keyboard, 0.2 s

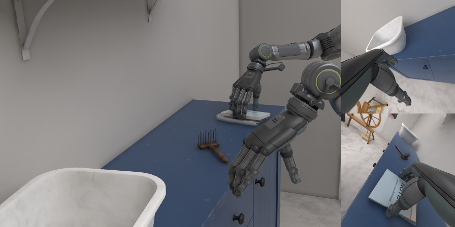R 272 576 1726, -10 99 -11, -54 -15 -83, 105, tips 18 -8 148, 25 115 149, 5 116 149, -15 116 145, -33 112 128. L 177 462 908, 0 100 0, 99 0 17, 114, tips 18 13 147, 25 -124 148, 5 -124 149, -15 -125 145, -33 -123 122. Camera 608, -2 31 95, 100 6 0

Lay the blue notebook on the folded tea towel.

R> a1 f3 s1 i2 l2 x15
